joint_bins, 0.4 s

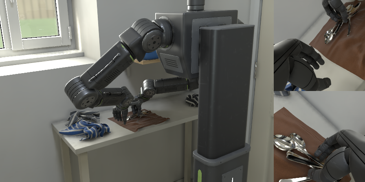R joints 31 13 -65 81 -2 -63 68, 516 -5 832, 5 4 -100, 100 0 5, 26, tips 12 20 104, 17 58 105, 3 59 105, -11 59 102, -23 61 92. L joints 23 52 -72 117 -2 -51 71, 400 141 862, 9 -8 -99, -96 25 -10, 27, tips 12 -20 104, 18 -59 105, 3 -59 105, -10 -60 102, -23 -61 92. Torso joints 852. Base. Camera -798 792 1420, 82 -50 -29, -53 -85 -3

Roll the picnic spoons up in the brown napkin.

125 138 130 148 131 118 126 106 128 125 128 128 132 128 128 132 128 128 131 128 128 132 128 128 128 128 128 128 128 128 85 128 128 128 128 128 128 128 128 128 128 128 128 128 128 128 128 128 128 128
